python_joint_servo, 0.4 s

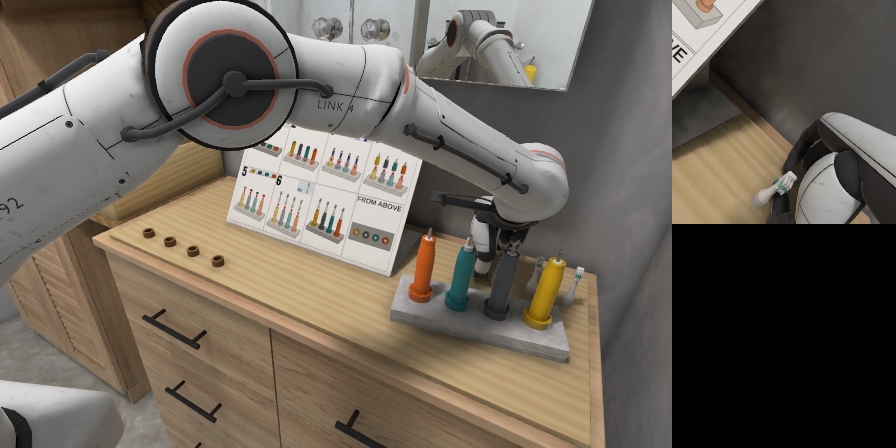R joints 59 56 62 36 48 -91, 576 -616 20, 10 -3 -99, 97 -21 11, 15, tips 24 41 154, 24 93 157, 9 61 105, -14 57 94, -30 56 84. Torso joints 520. Camera -77 -392 455, 87 9 -49, 11 -99 2
arm.servo_j([1.038, 0.969, 1.075, 0.631, 0.843, -1.596])
arm.gripper.move(0.015)
arm.move_thumb(0.024, 0.041, 0.154)
arm.move_index(0.024, 0.093, 0.157)
arm.move_middle(0.009, 0.061, 0.105)
arm.move_ring(-0.014, 0.057, 0.094)
arm.move_little(-0.030, 0.056, 0.084)
torso.move(0.520)

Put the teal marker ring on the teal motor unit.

arm.servo_j([1.038, 0.978, 1.078, 0.646, 0.833, -1.609])
arm.move_ring(-0.014, 0.058, 0.094)
